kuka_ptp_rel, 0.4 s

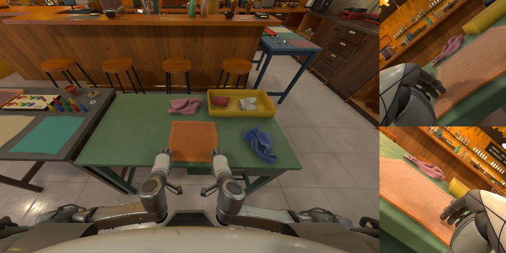R joints 8 38 -75 133 -42 -87 81, 396 -118 806, 38 0 -93, 93 -1 38, 84, tips 10 1 134, 25 101 136, 7 102 135, -12 102 131. L joints 9 36 -76 131 -41 -88 80, 403 104 807, 37 0 -93, -93 0 -37, 84, tips 10 -1 134, 25 -101 136, 6 -102 135, -12 -102 131. Torso joints 721. Base. Head 0 50. Camera 129 0 1415, 64 0 -77, 0 -100 0

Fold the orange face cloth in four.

R: PTP_REL {A1 -0.02, A2 0.04, A3 0.13, A4 -0.56, A5 0.05, A6 0.51, A7 0.33}
R: GRIP(84.6)
L: PTP_REL {A1 -0.02, A2 -0.01, A3 0.12, A4 -0.53, A5 0.04, A6 0.46, A7 0.27}
L: GRIP(84.5)
